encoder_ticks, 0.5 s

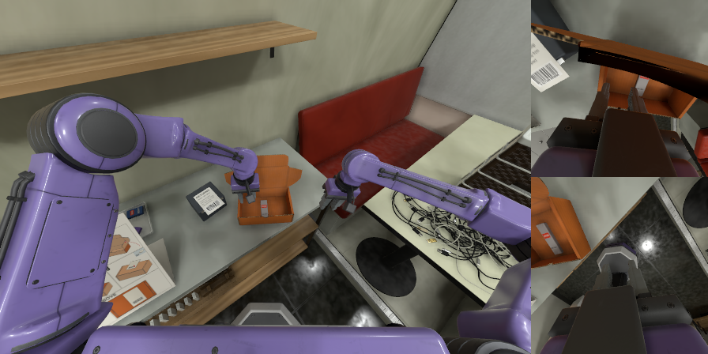R joints 91 63 82 114 -62 -91 77, 462 -222 138, 2 14 -99, 1 -99 -14, 32. L joints 128 -2 27 93 -19 -48 61, 512 71 105, 3 0 -100, 11 -99 0, 36. Torso joints 831. Base. Camera 127 -1 683, 65 0 -76, 0 -100 0
3081,2766,2984,3349,1348,1011,2929,32,3506,2024,2351,3101,1833,1507,2747,36,831,0,0,2048

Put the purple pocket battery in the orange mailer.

3080,2764,2983,3347,1347,1012,2928,32,3616,2214,2193,3234,1810,1536,2748,36,832,0,0,2048
